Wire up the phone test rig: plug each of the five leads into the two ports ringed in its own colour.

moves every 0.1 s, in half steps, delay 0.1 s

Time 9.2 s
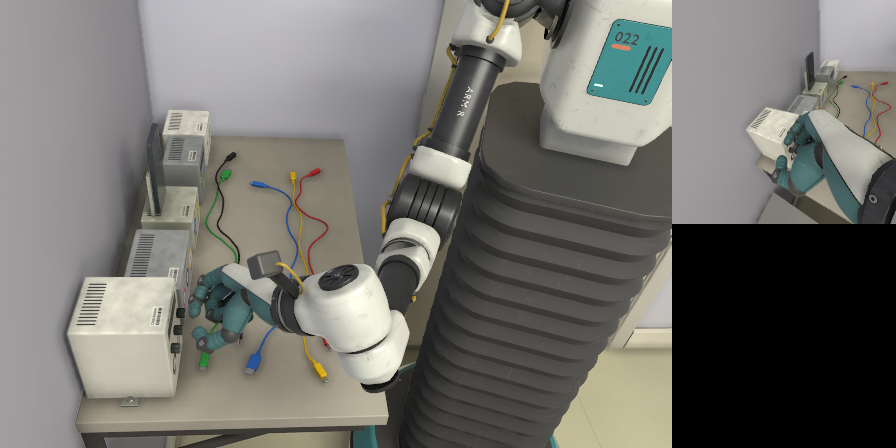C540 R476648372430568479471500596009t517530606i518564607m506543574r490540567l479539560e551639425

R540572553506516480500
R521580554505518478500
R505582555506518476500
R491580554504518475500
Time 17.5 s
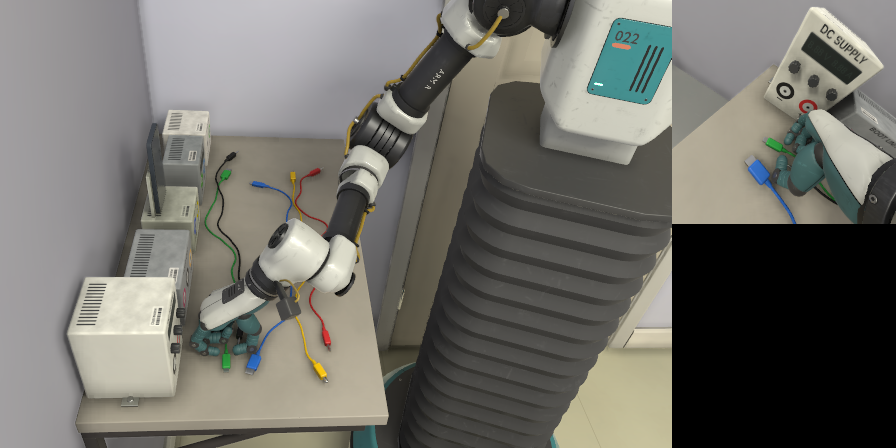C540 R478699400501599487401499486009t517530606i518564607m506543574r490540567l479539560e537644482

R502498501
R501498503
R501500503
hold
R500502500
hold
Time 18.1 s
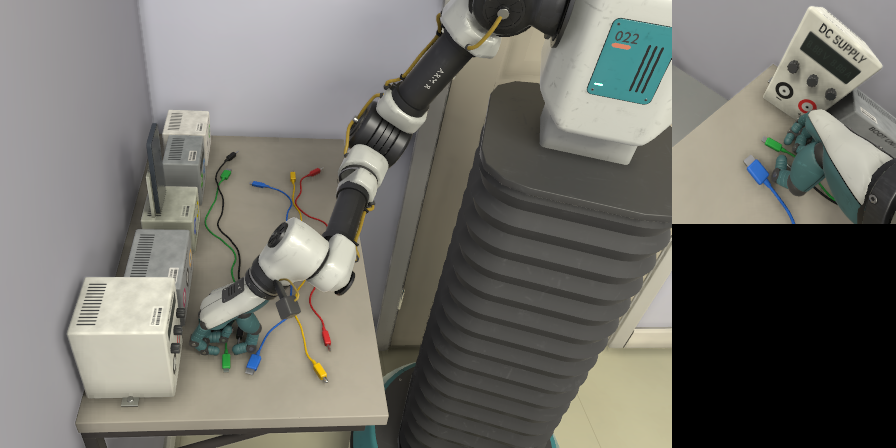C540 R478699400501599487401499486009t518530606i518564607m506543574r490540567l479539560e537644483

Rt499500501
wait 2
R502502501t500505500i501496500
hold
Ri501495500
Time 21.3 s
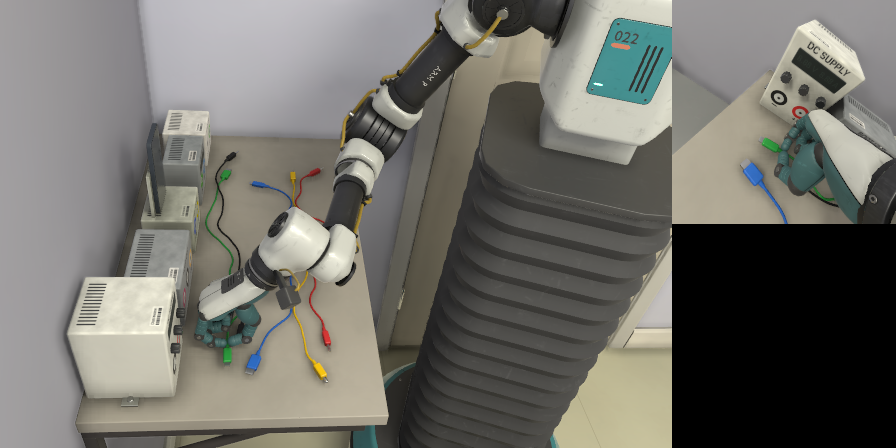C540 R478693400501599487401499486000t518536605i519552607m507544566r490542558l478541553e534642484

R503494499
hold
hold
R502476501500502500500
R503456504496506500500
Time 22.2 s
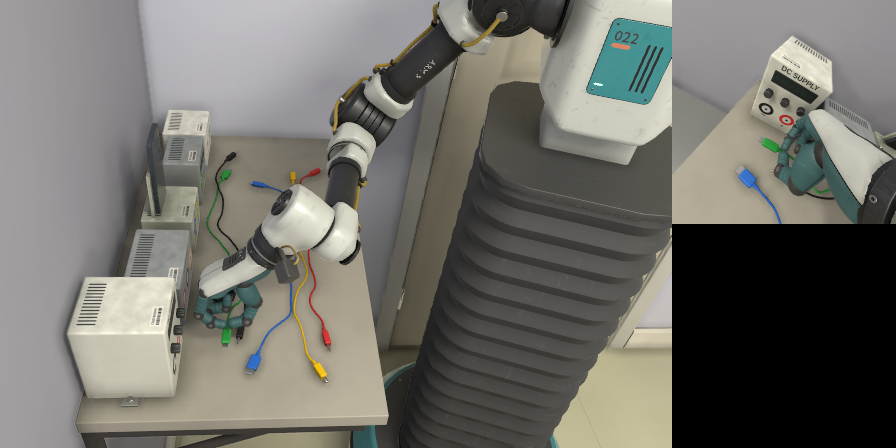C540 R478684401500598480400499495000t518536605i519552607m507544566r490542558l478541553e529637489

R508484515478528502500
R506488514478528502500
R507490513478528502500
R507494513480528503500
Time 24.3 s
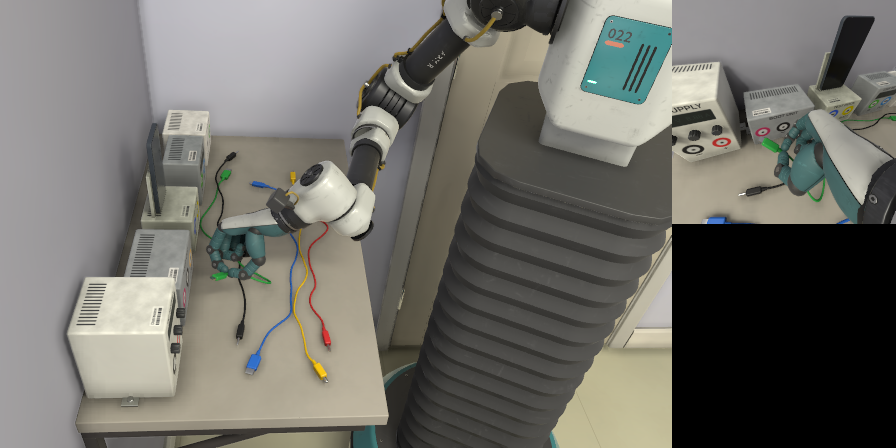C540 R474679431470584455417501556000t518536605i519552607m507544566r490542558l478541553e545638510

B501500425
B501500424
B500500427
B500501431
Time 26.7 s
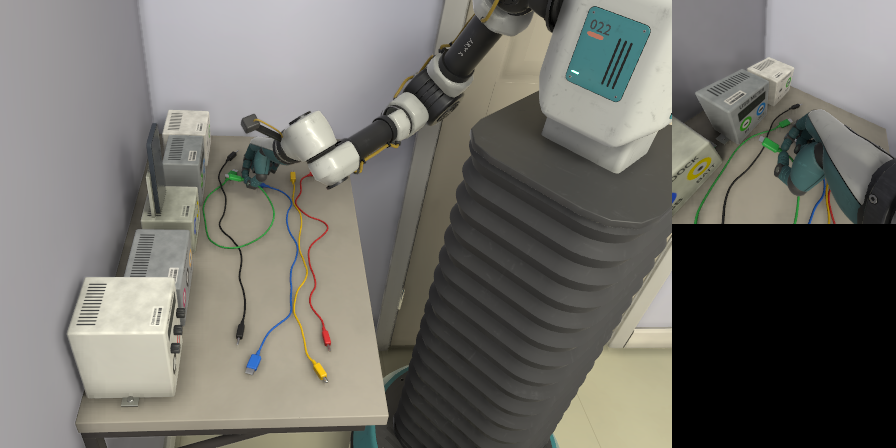C540 R474685496459591491478500598000t518536605i519552607m507544566r490542558l478541553e565643522

R484520517504524488500
R476518507503514490500
R473516499502504492500
R481508497500500496500
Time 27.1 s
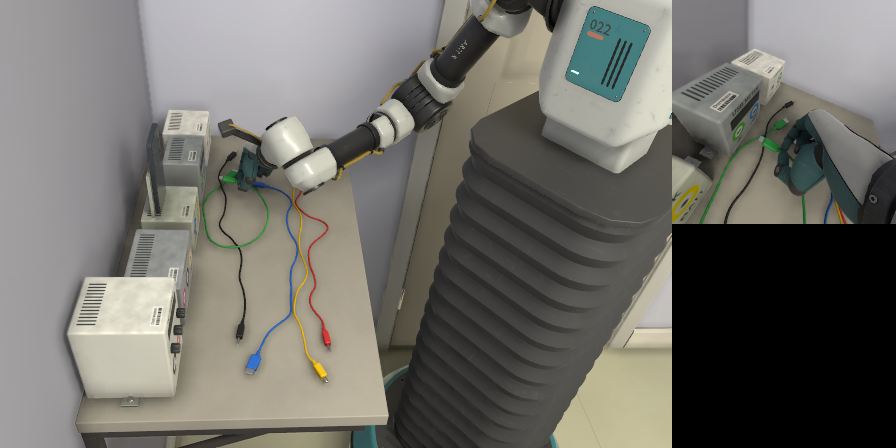C540 R470690498465594497489499599000t518536605i519552607m507544566r490542558l478541553e559644516

hold
hold
hold
hold
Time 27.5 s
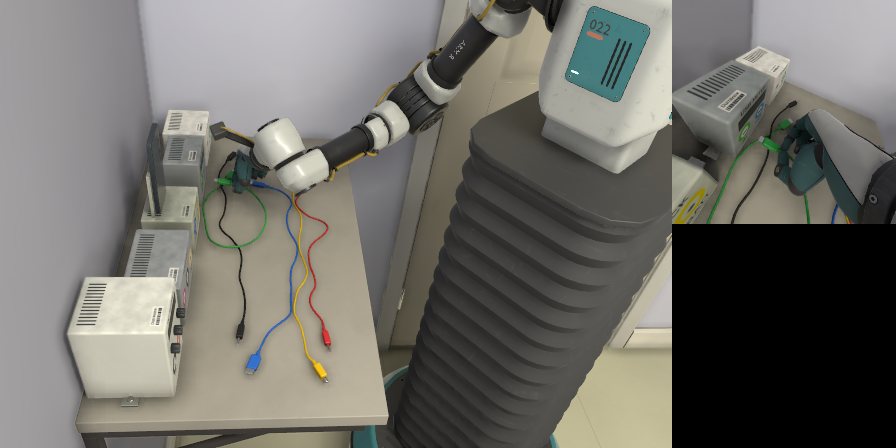C540 R469690498466594497489500599000t518536605i519552607m507544566r490542558l478541553e558644515

R488490496501500485500
R476484494503500470500
R470480493503500465500t500504499m500500499
R476486494503498470500t500503499
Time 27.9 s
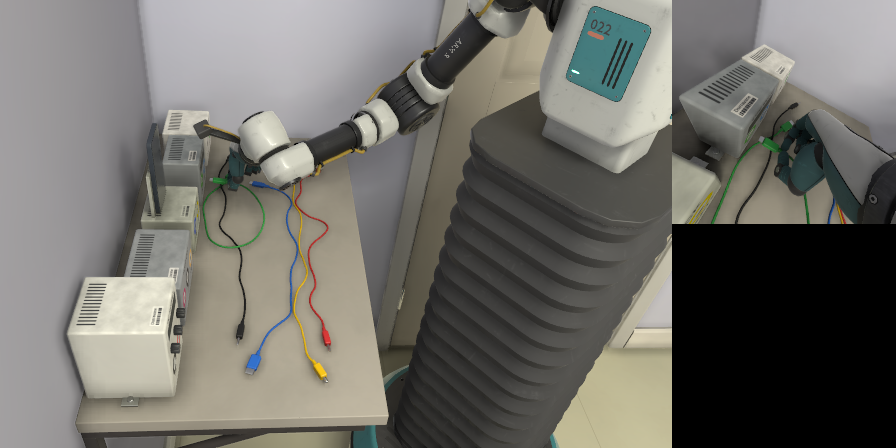C540 R466688498482598498489500599000t518536606i519552607m507544566r490542558l478541553e549642510

R486488497502500483500
R496492500501500494500
R501498503
R503502504
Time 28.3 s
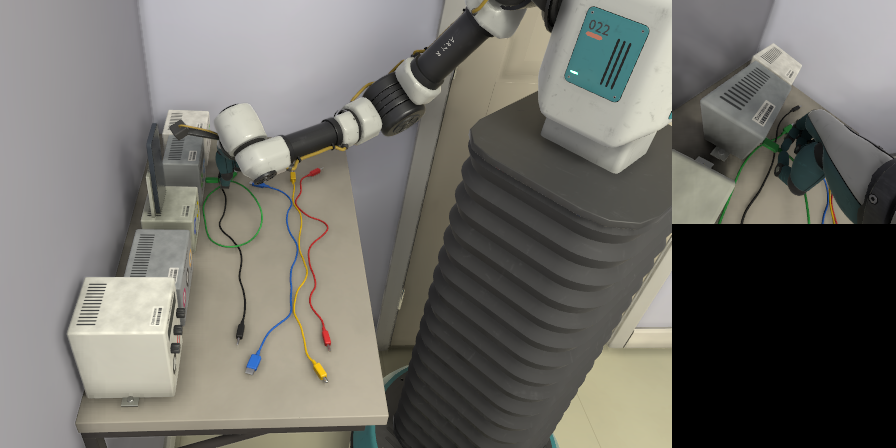C540 R464687497490599499489500599000t517537606i519552607m507544565r490542558l478541553e545641507

R502502501
R501502498
R502498496
R500494496
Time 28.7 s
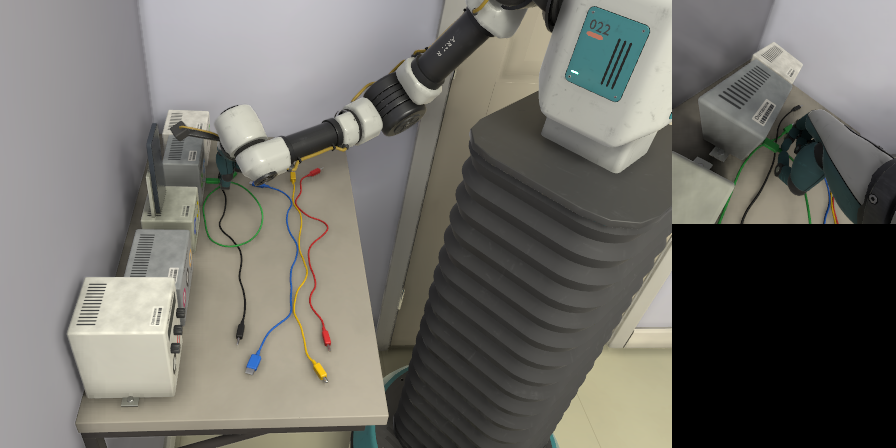C540 R464688498490599498489500599000t517537606i519552607m507544565r490542558l478541553e545641507

R499494497
R496494498
R491494500
R488494498
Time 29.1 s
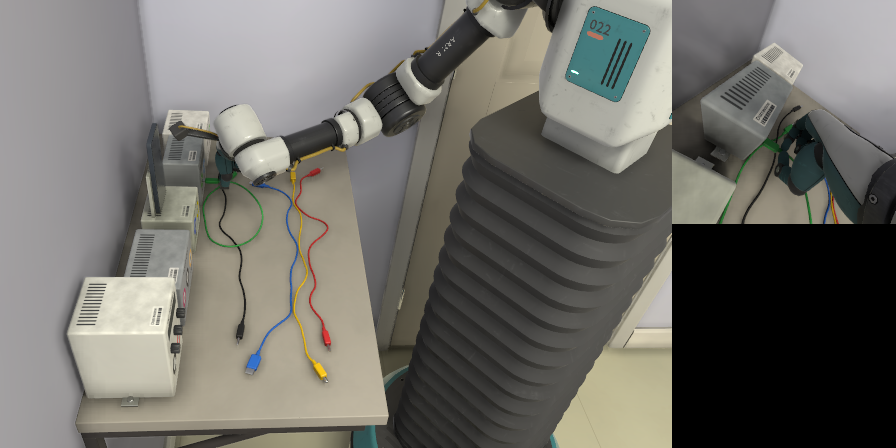C540 R463688498490599498489500599000t517536606i519552608m507544565r490542558l478541553e545641507

Rt501504498i501496498
Rt501505498i501495497m500500499r499501499l500501499
Rt501506498i501494497r499501498l500501498
Rt501507497i501493496m500501498
Ri502492496
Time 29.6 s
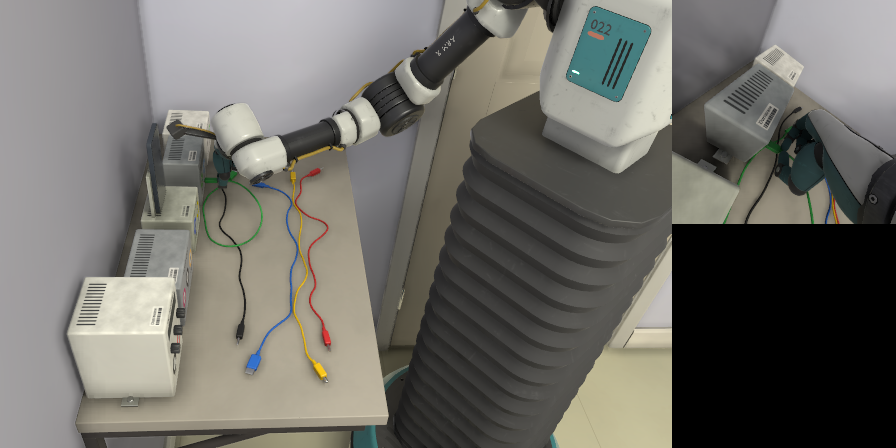C540 R462688498490599498489500599000t517537606i519553608m507544564r490543557l478542552e544640506

Rt502507496i502492495
Rt502508496
R489496494t502511494i499488492
R484496491t502513493i499487491
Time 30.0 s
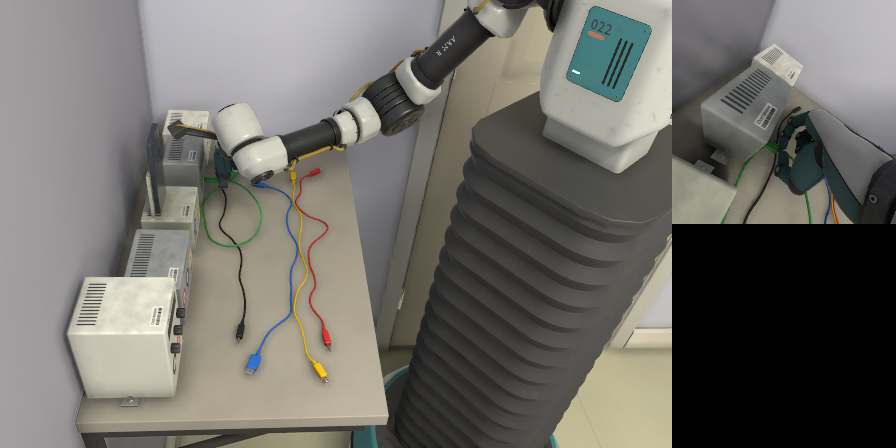C540 R463688498490599499489500599000t518537606i523553609m507545563r490543556l478542551e544641506

R481494490
R480494491i502487491
R483494493
R485494494
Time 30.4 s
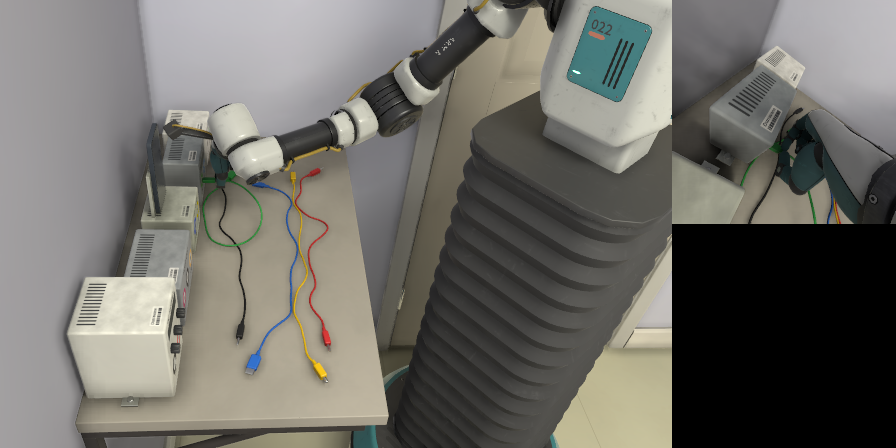C540 R461688497490600499489500599000t516537606i519553608m507545563r490543556l478542551e543640504

R490496497
R498498499
R501500498
hold
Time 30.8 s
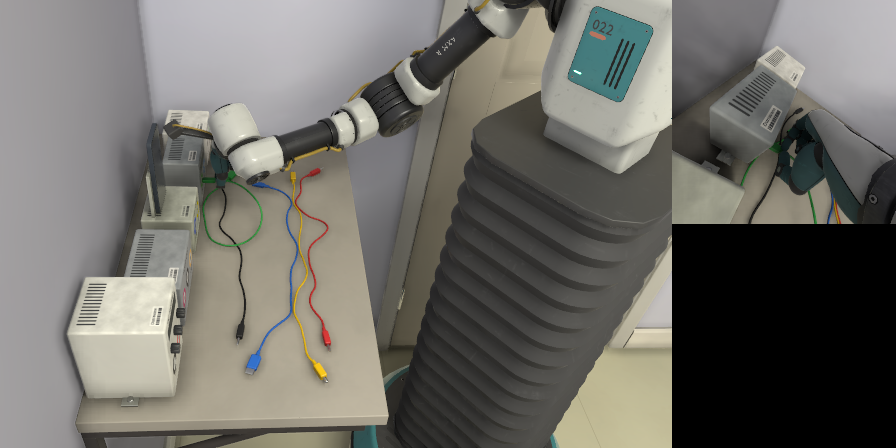C540 R461688497490599498489500599000t516537606i519552608m507545563r490543556l478542551e543640505

hold
Rt503513493
Rt502511494i502490493m500499501
R498498499t502504497i501498496m500500502r501498503l501498503
Rt501497500i499506499m500497507r500499505l501498506
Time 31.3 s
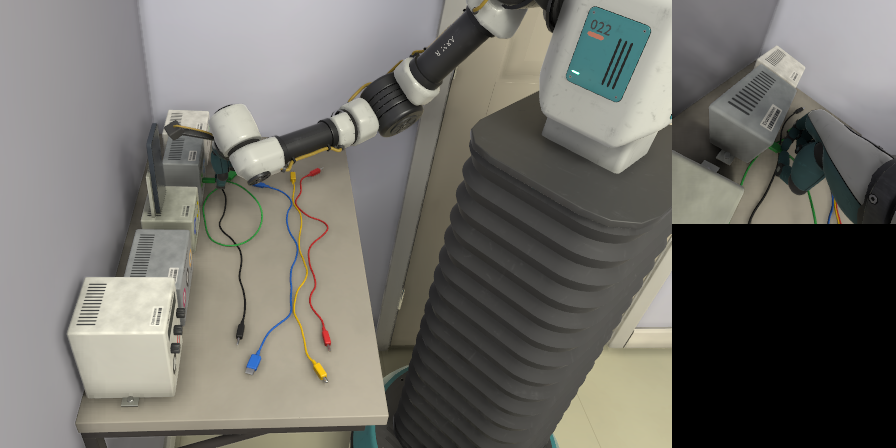C540 R461688497490599499489500599000t516537606i519552608m507545563r490543556l478542551e543640505

Rt501495501i499509500m500500508r500498508l501498507
Rt501494502i498509501m500499504r500499506
R501496498m500500502r500499505l501499503
Rt501497501i500501500m500500502r500500502l500500501
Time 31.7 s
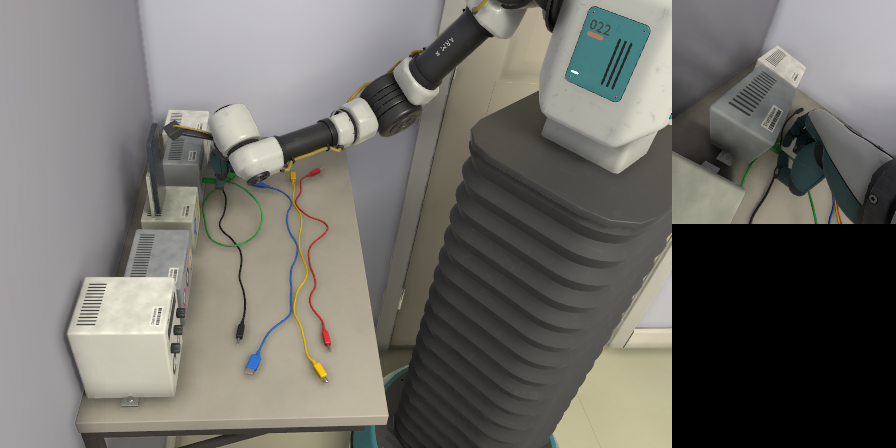C540 R461688498490599498489500599005t517533607i518562608m507544570r490540565l479539558e543640505

Rt501498500i500501500l500500501
R509484500t500498499i500502500m500500502
R520466501501500503500m500500502
R529458513501504512500
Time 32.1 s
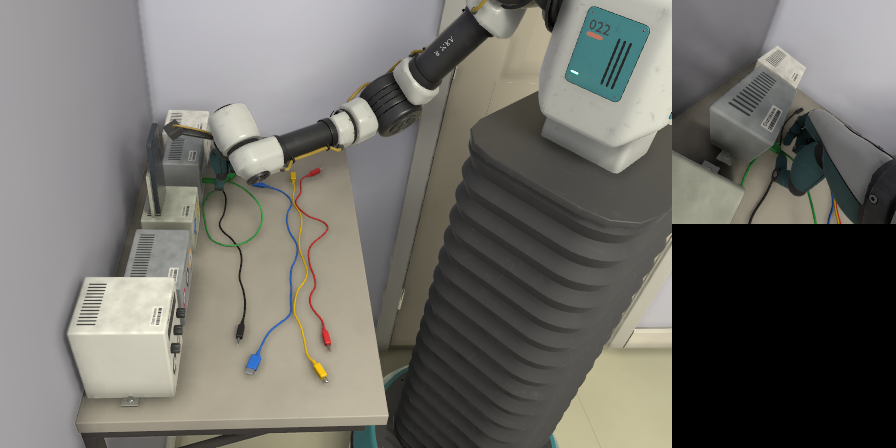C540 R462686498489599498489500599008t518530606i518564608m507543573r490540566l479539560e544640508

R537462524499508522500
R539472533497512530500
R537482536496514532500
R529488543497516530500
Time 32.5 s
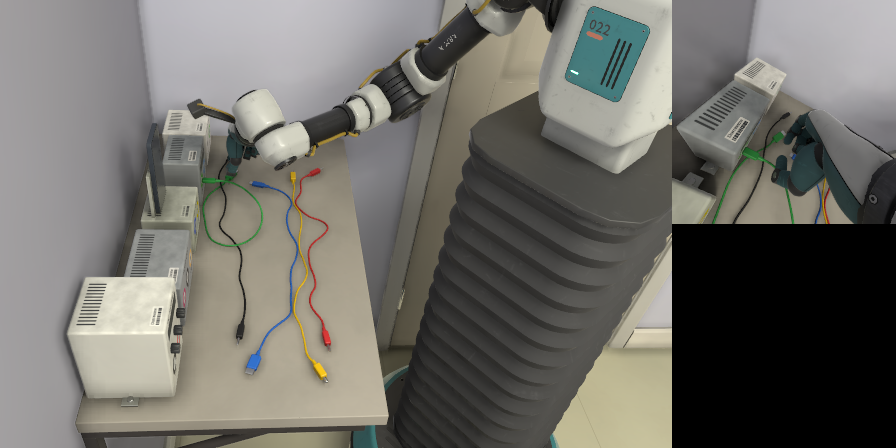C540 R467680502475597499494500600009t518530606i518564608m507543574r490540566l479539560e550639519

R521490550501518528500
R512494561501524523500
R502498572502528517500
R485508578501532510500
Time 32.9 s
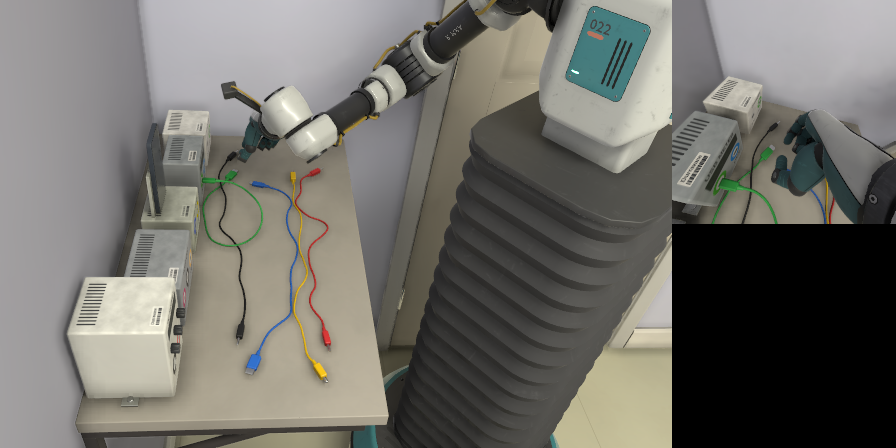C540 R472678513456590503507500600009t518530606i518564608m507543574r490540566l479539560e555632534

R469520579500532500500
R457532568499528493500
R452540551498520487500
R461546531497514489500
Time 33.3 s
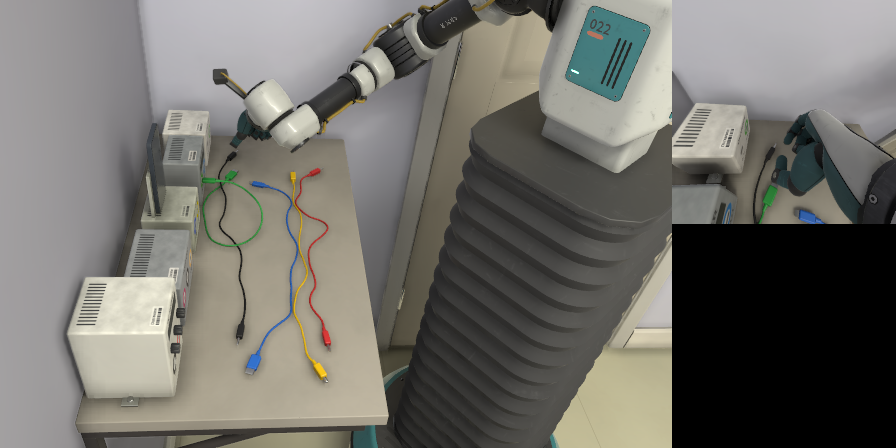C540 R466682530456589513529500596009t518530606i518564608m507543574r490540566l479539560e549627537

R474542515498506495500
R486536504
R494528499
R497524496
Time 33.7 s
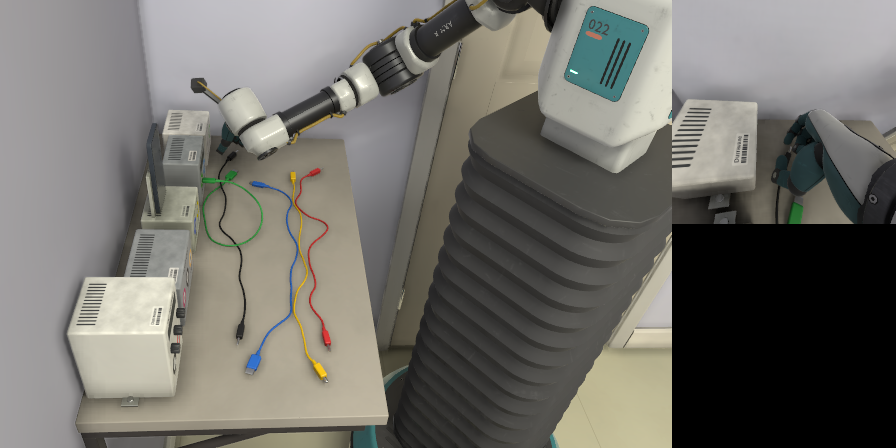C540 R459693535462591514535500594009t518530606i518564608m507543574r490540566l479539560e545633525

R497520496
R499518497
R499514497
R506508497
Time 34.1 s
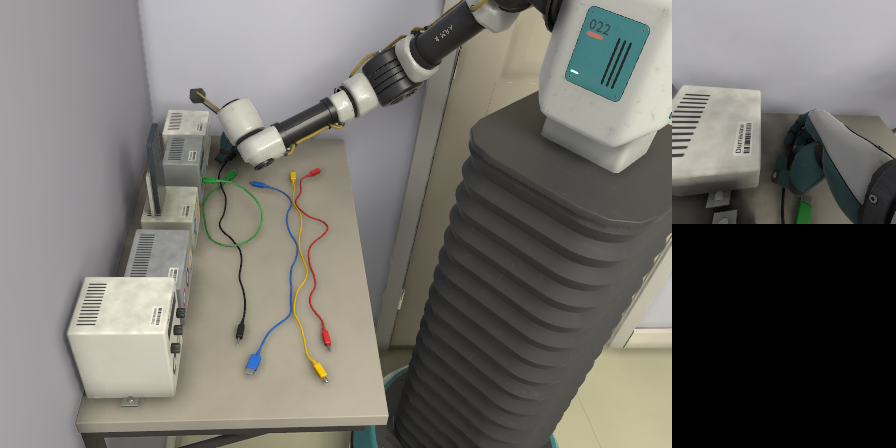C540 R459697535462591514535500594009t518530606i518564608m507543574r490540566l479539560e544634522

R516500495
R531498494m499500501
R545498492
R555498491
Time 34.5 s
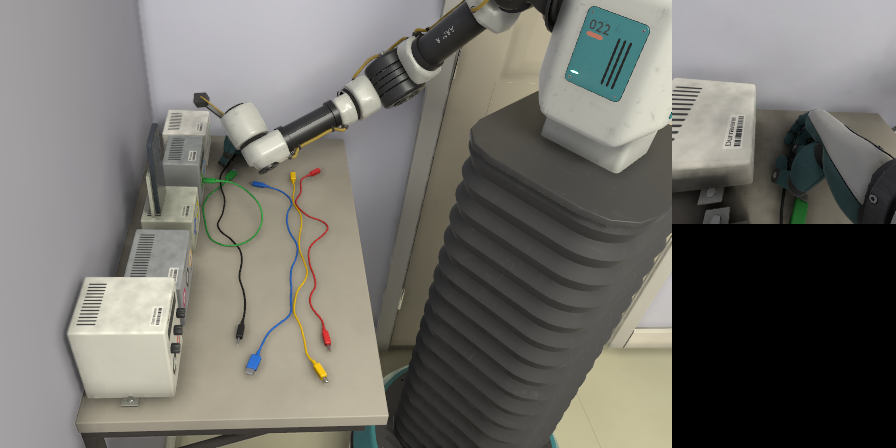C540 R461698534461591514535500594009t518530606i518564608m506543574r490540566l479539560e547635523

R557498487i500499500m500500501
R557498487
R557498487
R554498488
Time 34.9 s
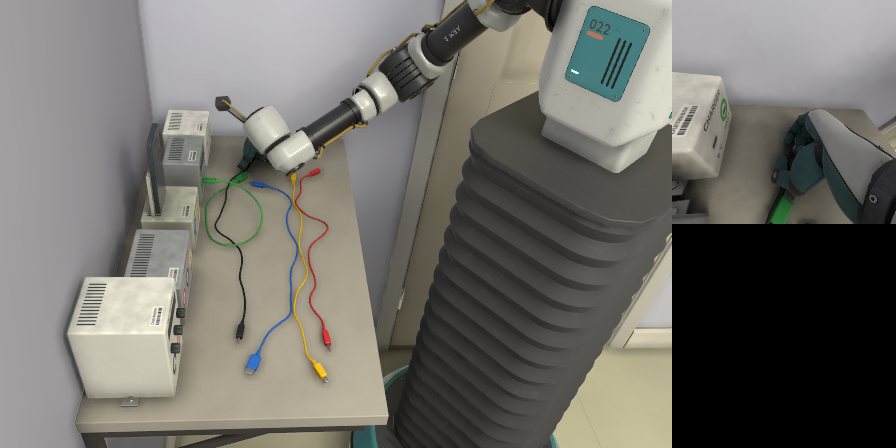C540 R473698532461591514535500594009t518530606i518564608m506543574r490540566l479539560e554634530

R551498489
R547498489m500501501
R539498491t499501500i499500499
R524494493
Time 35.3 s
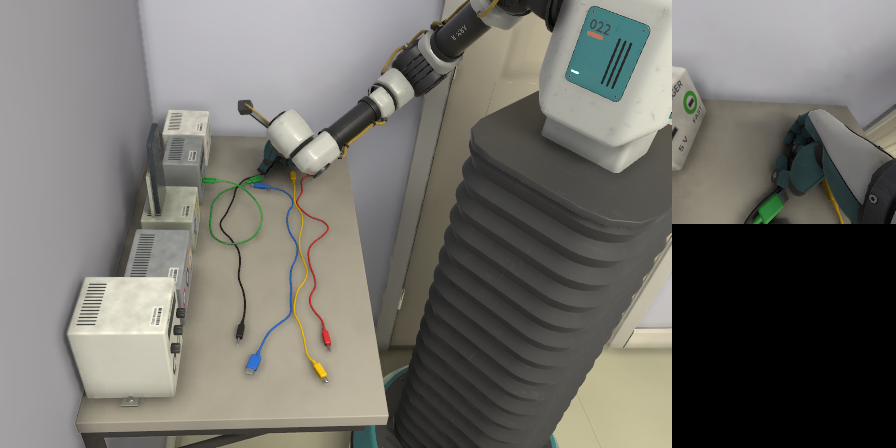C540 R483698530461591514535500594009t518529606i518564608m506543574r490540566l479539560e561634535

R509484496
R499474497
R496470500m500500499
R496476500t501500500
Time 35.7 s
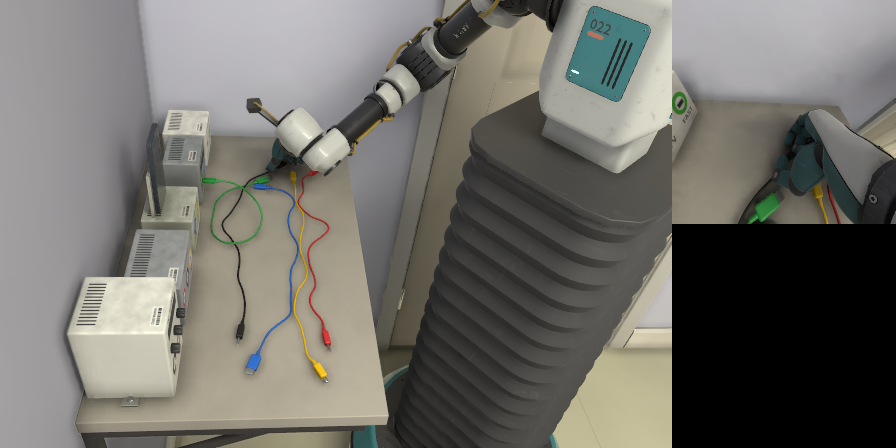C540 R487696529461591514535500594009t517530606i518564607m506544575r490540566l479539560e562632538

hold
R499494497i500500501
hold
hold
R497484494499498497500
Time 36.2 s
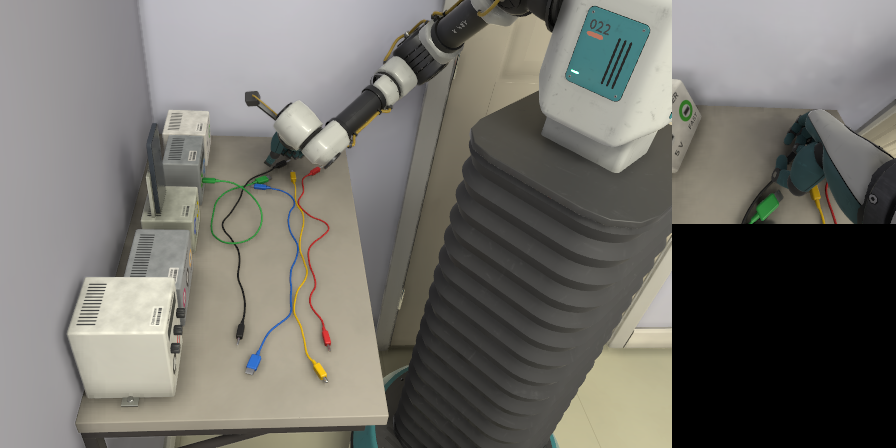C540 R486693530461591514535500594009t518530606i518564608m506544574r490540566l479539560e560630540

R491466488498494495500
R482458474497484494500
R474464459494474490500
R470470450491468486500
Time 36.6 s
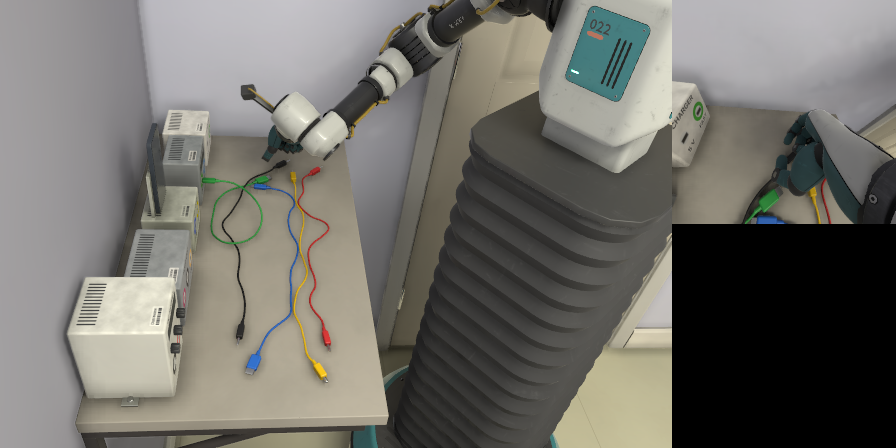C540 R484688527463592511529501596009t518530606i518564608m506544574r490540566l479539560e557626543

R468472446491464486500
R469474447493464487500
R472474446495462488500
R474472447494462490500
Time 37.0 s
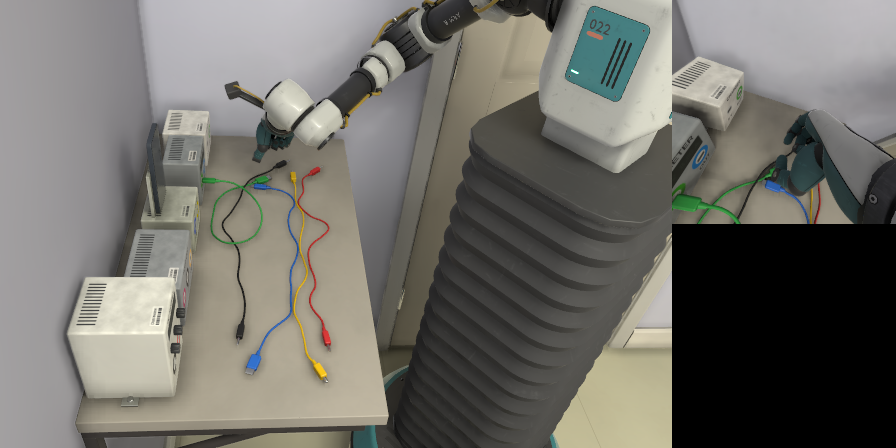C540 R478683517471596497506504600009t518530606i518564608m506544574r490540566l479539560e552624542

R475472450496462491500
R475472453496462491500
R476472451498462492500
R477470454499464493500
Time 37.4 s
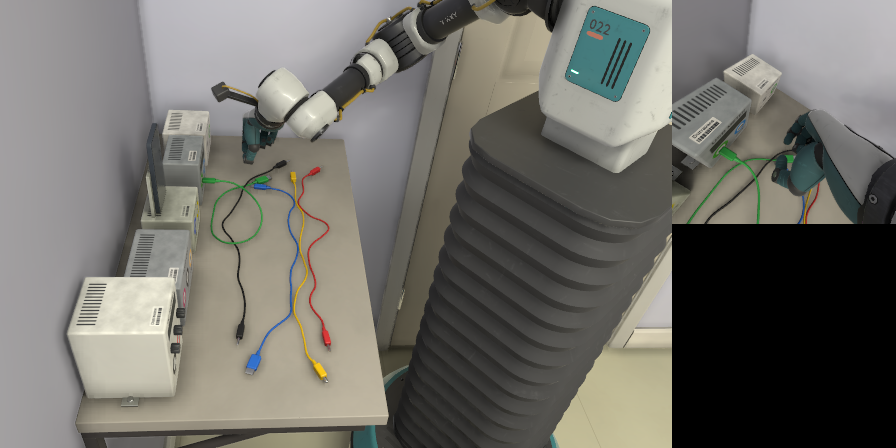C540 R473678506481597487478508597009t518530606i518564608m506544574r490540566l479539560e549624540

R480470453499462493500
R483470457498462495500
R483470457498462495500
R484470457498462495500
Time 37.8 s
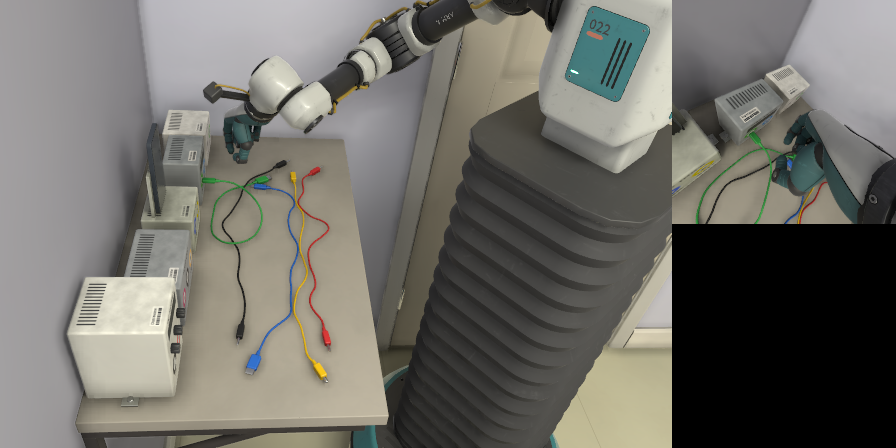C540 R469672497490598483453511588009t518530606i518564608m506544574r490540566l479539560e545624538

R486470458501462494500
R487470461503462495500
R487470461500462496500
R489470462500462496500
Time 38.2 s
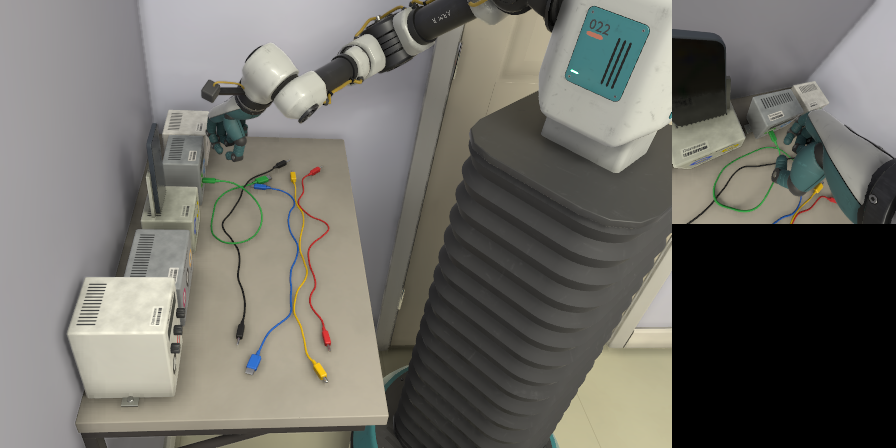C540 R465665487501598482429513569009t518530606i518564608m506544574r490540566l479539560e541622535

R490470463502462496500
R493472467502462496500
R493472467502460496500
R494474469503462495500
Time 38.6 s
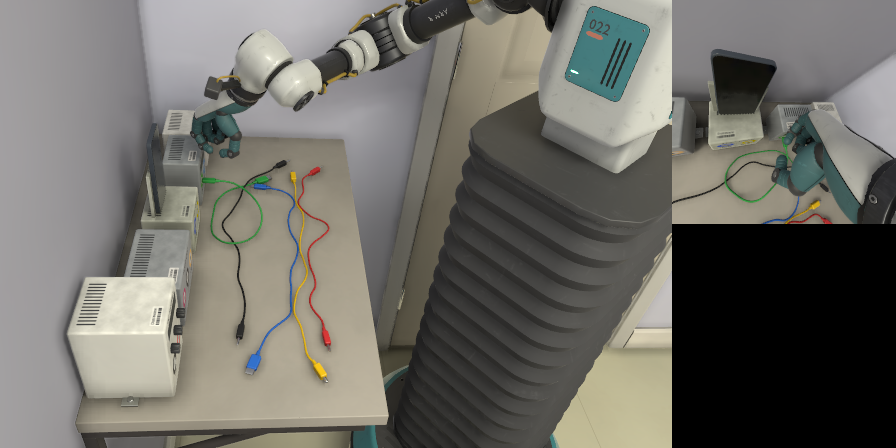C540 R464660481508598484415515550009t518530606i518564608m506544574r490540566l479539560e538621534

R494474469501462494500
R497476471501462494500
R498478474502462496500
R500480475502462496500
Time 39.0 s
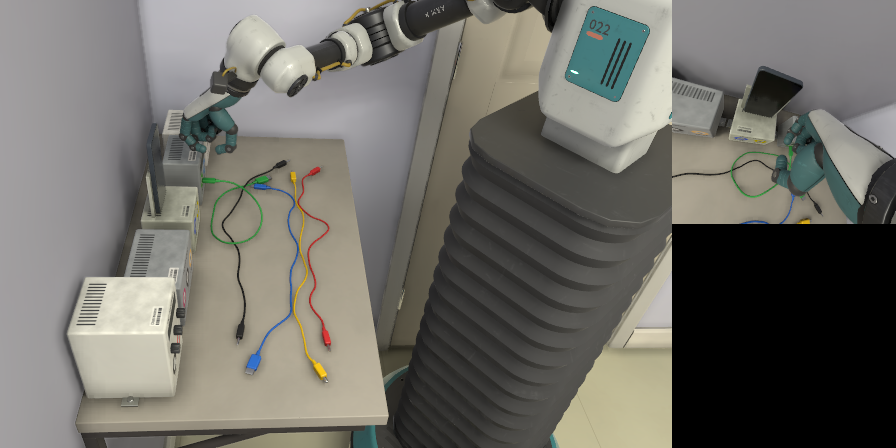C540 R463655475517598489404519521009t518530606i518564608m506544574r490540566l479539560e534618533

R499480477501462494500
R500482479501462494500
R501482480500462496500
R503484481500462496500
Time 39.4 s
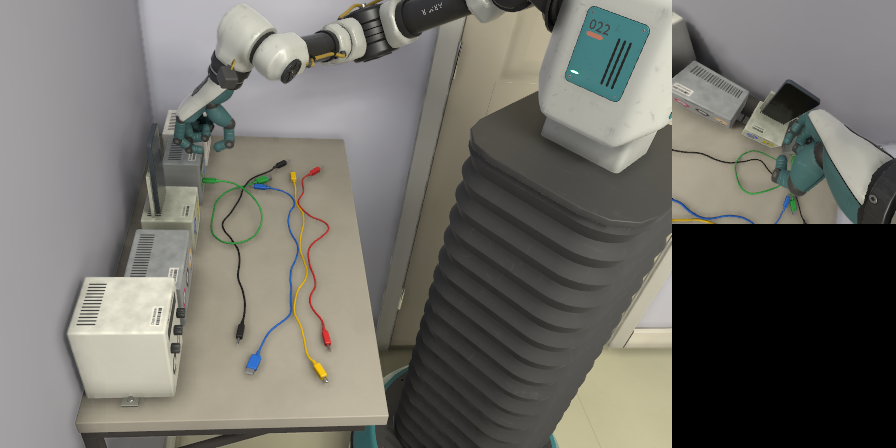C540 R463652471523597496403522494009t518530606i518564608m506544574r490540566l479539560e531616532

R502484483498462495500
R502484483498462495500
R504484484498462495500
R505486487498462495500
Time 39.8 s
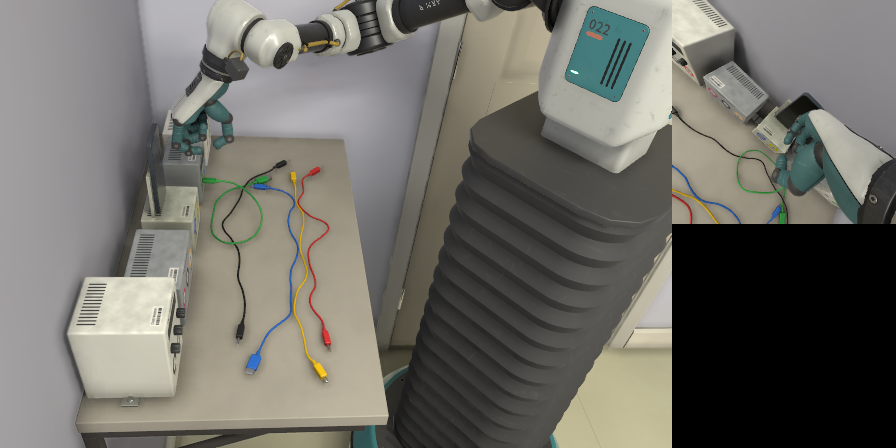C540 R463649468526597501408525471009t518530606i518564608m506544574r490540566l479539560e529614531

R506486489496462495500
R507490492496462495500
R505490496496462495500
R505492496496462495500
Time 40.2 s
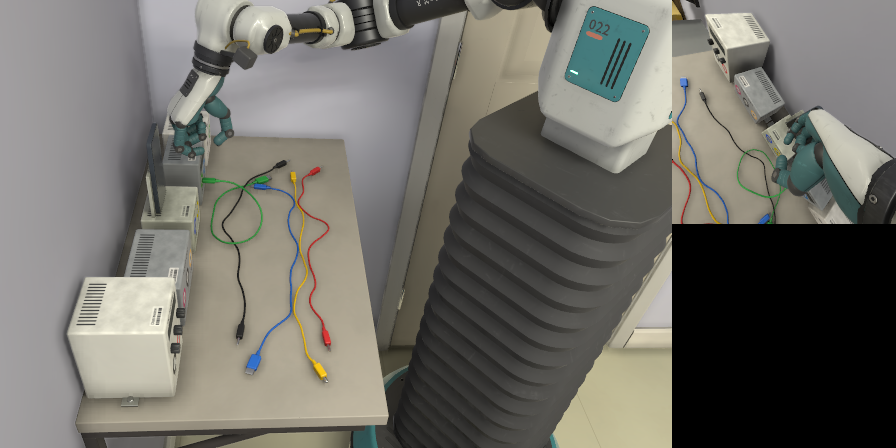C540 R464647467529596507421528446009t518530606i518564608m506544574r490540566l479539560e527611531

R505494498496462495500
R508498502495462497500
R508500507493462496500
R508502511494462494500
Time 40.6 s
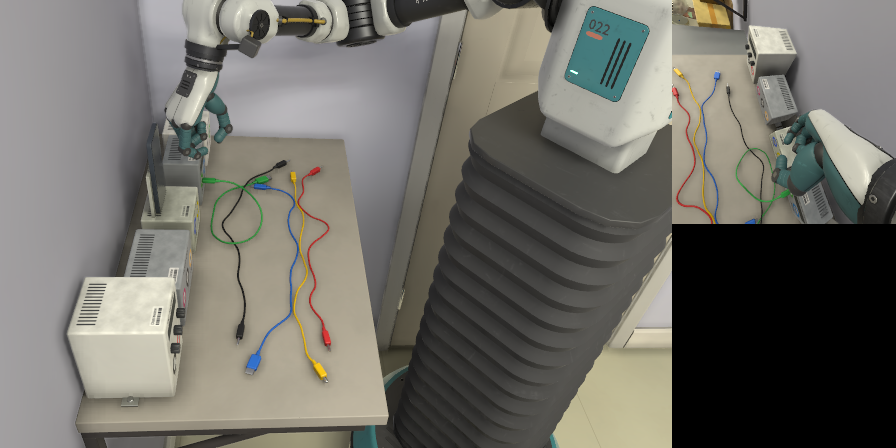C540 R465647467529595512440528425009t518530606i518564608m506544574r490540566l479539560e525609530

R507504513492462493500
R506508514491464495500
R507510517490464497500
R507512520490464497500
